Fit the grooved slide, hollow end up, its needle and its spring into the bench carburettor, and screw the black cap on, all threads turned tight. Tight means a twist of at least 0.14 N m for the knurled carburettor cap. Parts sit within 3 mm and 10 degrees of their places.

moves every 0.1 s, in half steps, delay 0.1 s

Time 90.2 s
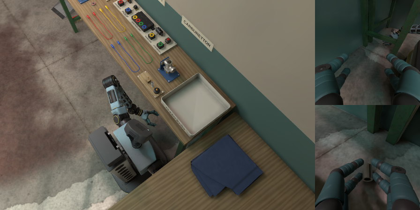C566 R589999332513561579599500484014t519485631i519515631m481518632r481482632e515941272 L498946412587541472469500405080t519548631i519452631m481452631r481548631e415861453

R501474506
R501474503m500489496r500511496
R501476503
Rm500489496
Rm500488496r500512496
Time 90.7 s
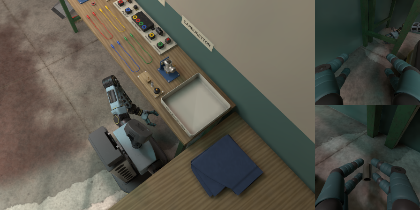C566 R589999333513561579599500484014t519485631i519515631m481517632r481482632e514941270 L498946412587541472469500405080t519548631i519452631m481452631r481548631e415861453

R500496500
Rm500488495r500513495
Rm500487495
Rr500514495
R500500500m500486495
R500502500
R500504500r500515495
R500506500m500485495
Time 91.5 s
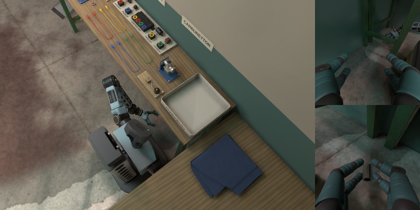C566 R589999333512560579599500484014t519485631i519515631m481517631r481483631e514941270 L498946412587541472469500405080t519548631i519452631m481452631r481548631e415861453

R500508500r500516494
R500508500m500485494
R500508500m500484494
R500508500r500517494
R500506500
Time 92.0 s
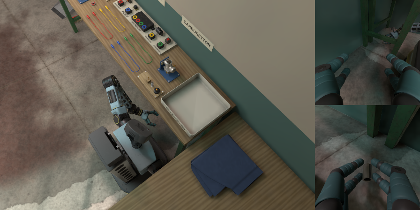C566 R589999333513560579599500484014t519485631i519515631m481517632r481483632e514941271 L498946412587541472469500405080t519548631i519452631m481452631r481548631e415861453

R500506500m500483494
R500506500m500483493r500518493
Rm500482493
hold
Rr500519493
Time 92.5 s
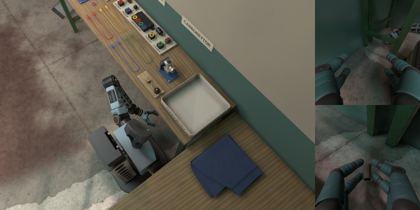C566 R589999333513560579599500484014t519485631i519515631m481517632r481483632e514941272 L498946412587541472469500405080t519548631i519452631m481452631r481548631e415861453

Rm500481493r500519492
hold
Rt500498500i500502500m500483493r500517493
Rr500517492
hold
Rm500483492
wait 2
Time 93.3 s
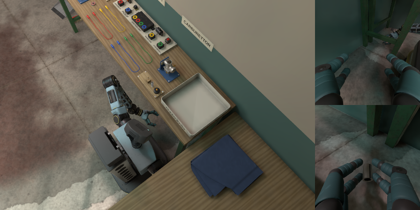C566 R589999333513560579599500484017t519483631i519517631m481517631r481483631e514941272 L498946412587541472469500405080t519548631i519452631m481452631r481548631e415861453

hold
hold
R501498496489500502500
R498496492476500503500
R500496486460500507500
R499496483448500509500
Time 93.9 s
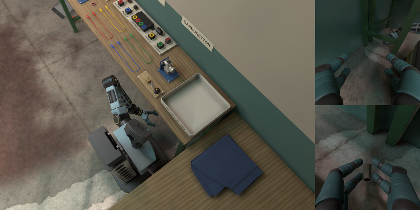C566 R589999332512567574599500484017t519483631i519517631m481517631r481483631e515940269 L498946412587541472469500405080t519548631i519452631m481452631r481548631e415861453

R500500478438500510500r500516493
R502504475433500511500
R503508473433500511500
R502510475438500510500
R502510479451502506500
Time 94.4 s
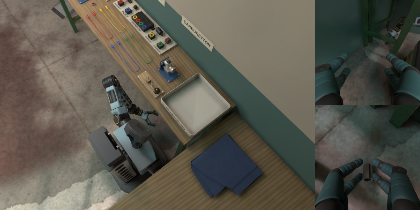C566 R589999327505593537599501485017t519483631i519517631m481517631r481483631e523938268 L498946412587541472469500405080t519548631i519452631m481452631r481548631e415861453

R501508484463502504500m500484494
R501504491479500503500
hold
Rr500516494
hold
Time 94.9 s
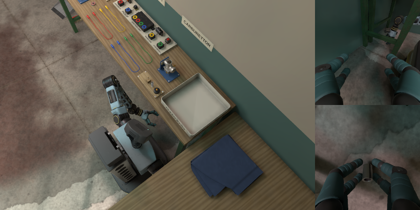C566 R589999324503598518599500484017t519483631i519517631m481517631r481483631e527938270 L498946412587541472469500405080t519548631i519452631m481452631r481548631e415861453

hold
R500500500
R500502500
R500504500
R500502500
R499500502
R499498504
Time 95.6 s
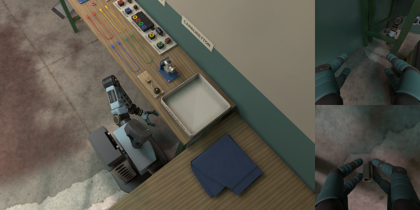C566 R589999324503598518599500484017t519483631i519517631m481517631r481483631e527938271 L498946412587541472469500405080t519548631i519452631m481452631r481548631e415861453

R500498507
R502500508
R502500508
R501500510m500484495r500516495
R501498510
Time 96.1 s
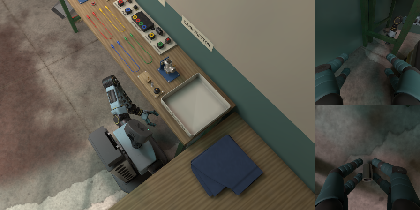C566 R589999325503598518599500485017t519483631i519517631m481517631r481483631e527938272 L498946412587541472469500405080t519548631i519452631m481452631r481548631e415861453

R502498511
R502498511
R502500511
R501498510m500485494r500516494
R502498508
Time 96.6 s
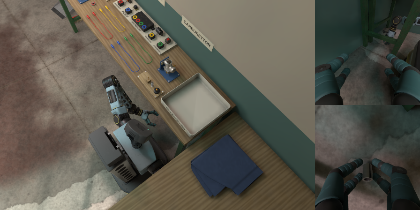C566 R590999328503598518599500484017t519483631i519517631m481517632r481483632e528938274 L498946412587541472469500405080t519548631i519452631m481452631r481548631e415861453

R501498506
hold
Rm500485493
Rr500516493
hold
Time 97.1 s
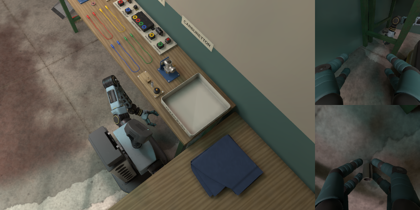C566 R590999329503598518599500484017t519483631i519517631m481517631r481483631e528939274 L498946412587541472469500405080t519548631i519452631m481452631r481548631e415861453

R500500500
Rm500485494
hold
R500498500497500501500
R500498500492500502500
R499498497481500504500r500515494
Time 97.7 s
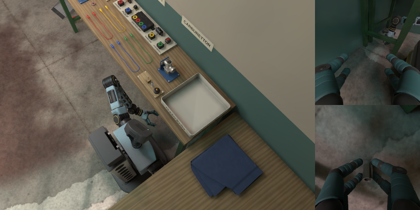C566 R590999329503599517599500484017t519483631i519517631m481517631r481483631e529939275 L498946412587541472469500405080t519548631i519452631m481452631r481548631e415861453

R498500496468500505500
R499502494457500507500
R500504493452500507500
R499506490454502508500
R499506490461500505500
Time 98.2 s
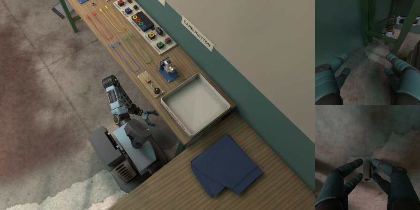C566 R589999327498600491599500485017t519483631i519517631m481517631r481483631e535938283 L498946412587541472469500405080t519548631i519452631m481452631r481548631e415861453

R499504494471500504500
R499502497482500502500r500514494
hold
hold
Rm500484495
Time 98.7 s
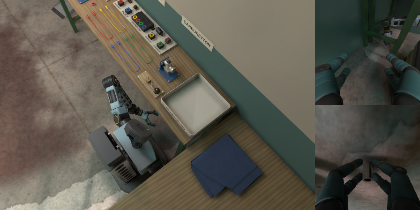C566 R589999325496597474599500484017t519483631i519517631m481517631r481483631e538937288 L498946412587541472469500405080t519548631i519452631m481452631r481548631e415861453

hold
hold
hold
R500502500
R500504500502500501500
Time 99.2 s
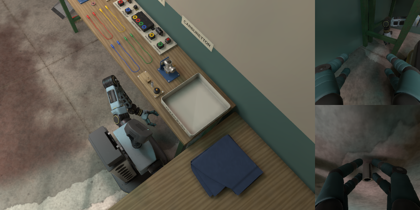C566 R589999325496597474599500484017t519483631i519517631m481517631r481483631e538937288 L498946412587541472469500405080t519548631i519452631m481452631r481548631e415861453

R500504500m500485494
R501502503
R501502506503500499500
R500500507506500499500r500514495
R499500504514500497500
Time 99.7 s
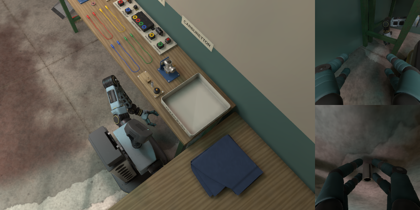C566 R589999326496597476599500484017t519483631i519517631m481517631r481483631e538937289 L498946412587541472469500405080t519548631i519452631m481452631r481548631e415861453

R500500500522500496500
R499498497529500496500
R499498494535500494500
R499500494538500494500
R499500494538500494500m500486494
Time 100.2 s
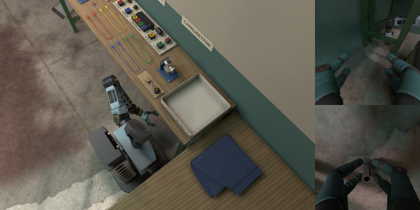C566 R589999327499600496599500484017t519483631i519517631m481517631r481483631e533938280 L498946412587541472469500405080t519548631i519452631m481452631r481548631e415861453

R499500494538500494500
R499502494538500494500
R499502494535500494500
R499502494532500495500
R499502494525500495500
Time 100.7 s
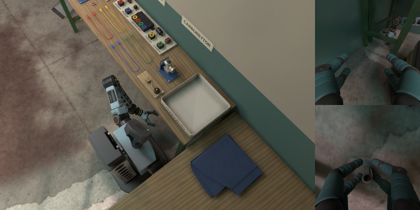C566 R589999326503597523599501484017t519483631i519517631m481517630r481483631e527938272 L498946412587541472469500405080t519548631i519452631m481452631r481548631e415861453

R499504497
Rm500487495
Rr500515495
hold
Rm500487496
hold
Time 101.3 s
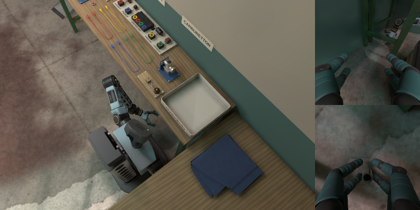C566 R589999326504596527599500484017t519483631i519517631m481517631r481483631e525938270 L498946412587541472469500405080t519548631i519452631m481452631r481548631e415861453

hold
R500500500m500487496
hold
Rm500487496
Rm500487496
R500500500
hold
Rr500514496
hold
R500500500
hold
Rr500513495
hold
Rt500495500i500505500m500491496r500509496
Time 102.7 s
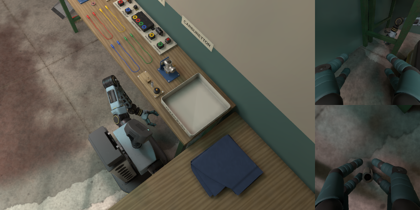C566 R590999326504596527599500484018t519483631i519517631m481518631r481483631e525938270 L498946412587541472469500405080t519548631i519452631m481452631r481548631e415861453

Rt500490500i500510500m500497497r500502497
Rm500499497r500500497
Rt500495500m500500498r500499497
Rm500501499r500498498
R500498500m500503500r500497499
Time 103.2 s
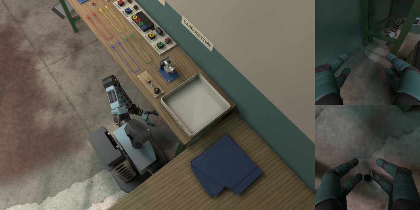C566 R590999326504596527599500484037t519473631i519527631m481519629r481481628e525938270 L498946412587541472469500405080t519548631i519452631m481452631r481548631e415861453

Rm500504500r500496500
Rm500506502r500494502
Rm500505502
R498502489497500501500r500496502
R496504478m500502501
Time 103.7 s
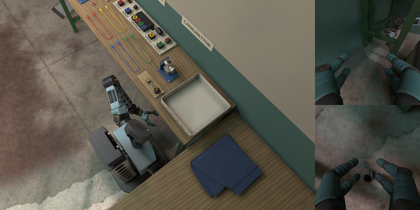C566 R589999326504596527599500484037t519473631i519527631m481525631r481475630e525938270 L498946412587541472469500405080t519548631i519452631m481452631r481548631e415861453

R494504470494500501500
R493502467494500501500m500501500
R492502468494500501500
R494502472494500501500
R496500481
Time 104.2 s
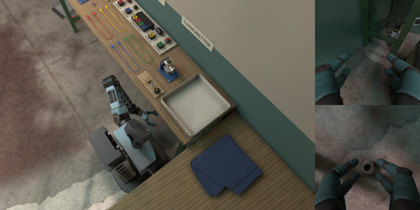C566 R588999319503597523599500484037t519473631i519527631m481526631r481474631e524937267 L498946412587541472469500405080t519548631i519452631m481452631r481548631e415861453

R498500489497500501500
hold
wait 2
R501500498t500505500i500495500m500495500r500504500
Ri500496500m500496500
Rt500504499i500493498m500493498r500507499
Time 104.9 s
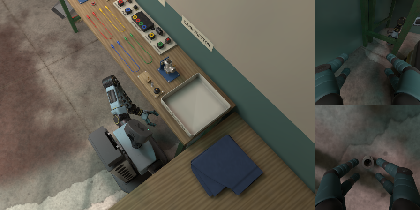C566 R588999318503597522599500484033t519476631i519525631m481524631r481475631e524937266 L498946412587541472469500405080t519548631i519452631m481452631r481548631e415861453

R501498498t500504500i500495500m500495500r500504500
Rt500504500i500495500m500496500r500504500
Rt500504501m500497501r500504501
Rt500504500i500496500m500496500
R500496500t500501500i500499500m500499500r500501500
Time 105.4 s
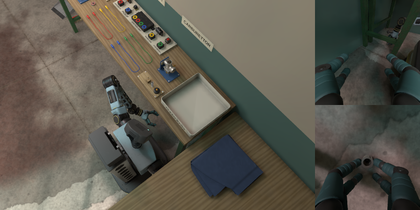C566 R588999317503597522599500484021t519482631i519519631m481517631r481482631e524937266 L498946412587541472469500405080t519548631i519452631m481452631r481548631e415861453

R500482500t500504498i500492498m500494498r500506498
R497464501t500508497i500486495m500489496r500511496
R492440497500502500500t500510496i500483493m500486494r500514494
R488422492503504499500
R480406487503506499500t500511496i500483493m500493497r500507497
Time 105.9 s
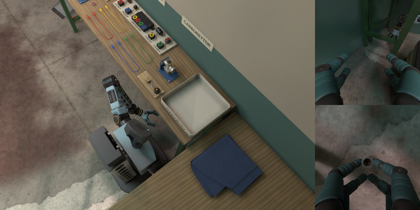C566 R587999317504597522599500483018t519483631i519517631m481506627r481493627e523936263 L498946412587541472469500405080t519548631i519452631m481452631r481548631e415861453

R473396482506508499500
R469390482506510499500
R466388482506512499500
R464388486506512499500
R463390487504510501500
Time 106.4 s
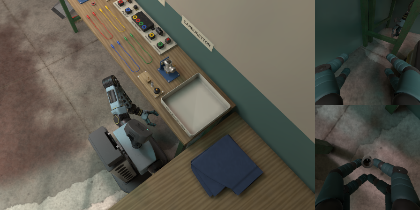C566 R580977313507596526597499475018t519483631i519517631m481506627r481493627e516932254 L498946412587541472469500405080t519548631i519452631m481452631r481548631e415861453

R462398489504510501500
R465408491504510501500
R471426493
R480446494503506499500
R488468497
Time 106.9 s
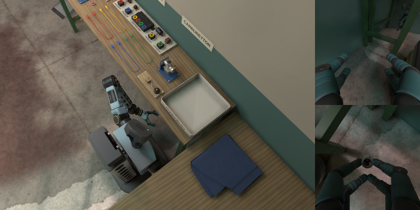C566 R574961312509596528595500470018t519483631i519517631m481506627r481493627e512930251 L498946412587541472469500405080t519548631i519452631m481452631r481548631e415861453

R494484498502502501500
hold
R500498500
hold
hold
B496500500
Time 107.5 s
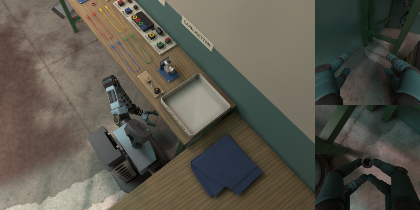C566 R574959312509596528595500469018t519483631i519517631m481506627r481493627e512930251 L498946412587541472469500405080t519548631i519452631m481452631r481548631e415861453

B485500500
B470500500
B457500500
B448500500
B444500501
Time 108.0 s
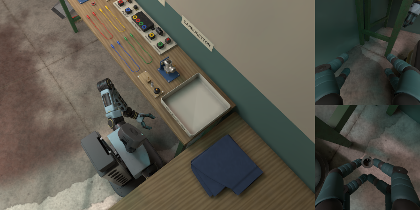C566 R560959301509596528595500469018t519483631i519517631m481506627r481493627e497930241 L484946401587541472469500405080t519548631i519452631m481452631r481548631e401861443

B446500501
B453500500
B463500500
B477500500
B492501500
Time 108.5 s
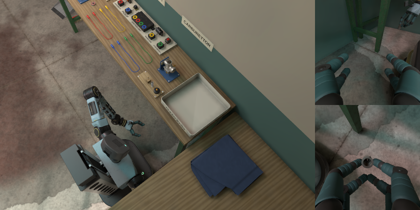C566 R541959288509595529595500470018t519483631i519517631m481506627r481493627e479930227 L465946388587541472470500405080t519548631i519452631m481452631r481548631e382861429

B499508500
B498520500
B495533500
B492544500
B491552499
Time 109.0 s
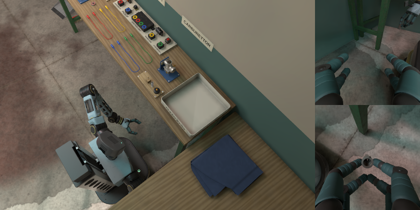C566 R529960299509595528595500470018t519483631i519517631m481506627r481493627e470930237 L453946399587541472469500405080t519548631i519452631m481452631r481548631e373861439

B490558499
B489561499
B489562500
B490560500
B491555499
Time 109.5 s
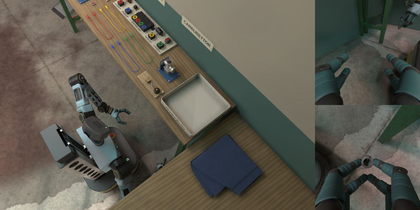C566 R508959320509596528595500469018t519483631i519517631m481506627r481493627e446930260 L432946421587541472469500405080t519548631i519452631m481452631r481548631e349861462

B492548499
B493539500
B495528500
B497515500
hold
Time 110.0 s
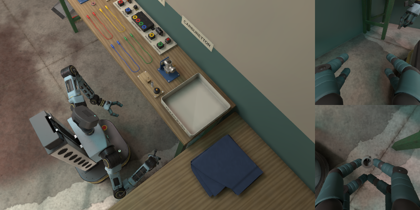C566 R494959334509596528595500469018t519483631i519517631m481506627r481493627e432930273 L418946434587541472469500405080t519548631i519452631m481452631r481548631e336861475

hold
hold
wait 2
R500498500 L500498500
R500494500 L500494500
R500486500e500488500 L500486500e500488500
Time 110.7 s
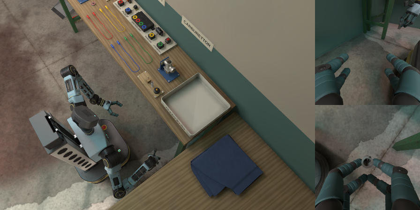C566 R494959333509596528595500469018t519483631i519517631m481506627r481493627e432930273 L418946434587541472469500405080t519548631i519452631m481452631r481548631e336861475

R500478500e500478500 L498478499e500480500
R500470500e498468499 L498470499e497472501
R498464499e498460499 L498464499e499466502
R498454499e498454499 L500456500e500456500
R500446500e500450500 L500448500e503448499
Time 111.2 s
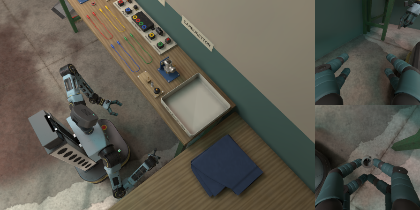C566 R494954333509596528595500469018t519483631i519517631m481506627r481493627e432923273 L418941434587541472469500405080t519548631i519452631m481452631r481548631e336854475

R500440500e502448501 L500440500e504438498
R500436500e504446501 L500434500e504432498
R500438500e503446499 L498436499e504434498
R500442500e502446501 L498442499e501442498
R500444500e500446500 L500444500e500444500
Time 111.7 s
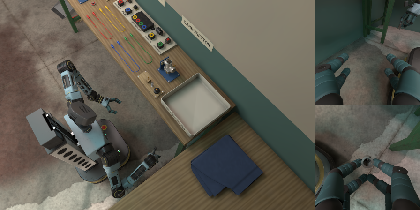C566 R494941334509595528595500469018t519483631i519517631m481506627r481493627e433912273 L418928434587541472469500405080t519548631i519452631m481452631r481548631e337841475

R498444499e500446500 L500446500e500446500
R498448499e498446499 L500448500e500450500
R498448499e498446499 L498448499e500450500
R500446500e500446500 L498446499e500446500
R500444500e502446501 L498442499e500444500
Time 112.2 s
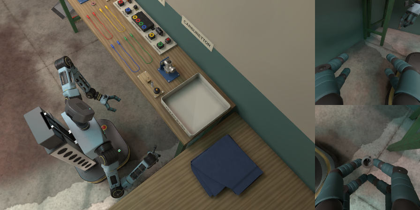C566 R494929333509596528595500469018t519483631i519517631m481506627r481493627e432901273 L418916434587541472469500405080t519548631i519452631m481452631r481548631e337830475

R500444500e500446500 L500444500e500446500
R500444500e500446500 L501444498e500444500
R498446499e500446500 L500446500e500448500
R498446499e500446500 L498446499e500448500
R498448499e498446499 L498448499e497450501
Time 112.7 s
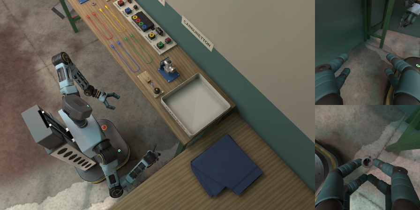C566 R494917333509596528595500469018t519483631i519517631m481506627r481493627e432890273 L418904434587541472469500405080t519548631i519452631m481452631r481548631e337818475

R500448500e500446500 L500448500e499450502
R500444500e500446500 L500444500e500446500
R500444500e500446500 L500444500e500446500
R500446500e500446500 L498446499e500446500
R498444499e500446500 L498444499e500446500
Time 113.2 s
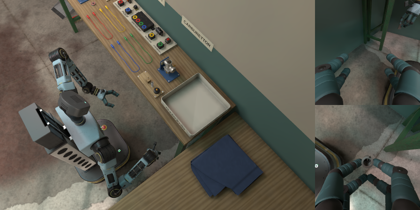C566 R494907334509596528595500469018t519483631i519517631m481506627r481493627e433878273 L418894434587541472469500405080t519548631i519452631m481452631r481548631e337807475

R498446499e500446500 L498446499e500446500
R499446497e500446500 L500446500e500448500
R500446500e500448500 L500446500e500446500
R500446500e500448500 L500446500e500448500
R500448500e500448500 L498448499e500450500
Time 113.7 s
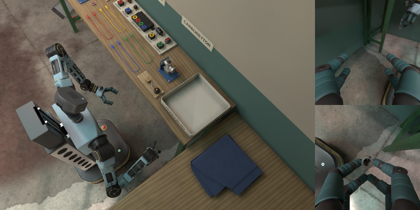C566 R494896334509596528595500469018t519483631i519517631m481506627r481493627e433867273 L418883434587541472469500405080t519548631i519452631m481452631r481548631e337796475

R498446499e500448500 L499446497e500448500
R498448499e500448500 L498448499e500450500
R498448499e500448500 L500448500e500448500
R500448500e500448500 L500448500e500450500
R500448500e500448500 L498448499e500450500
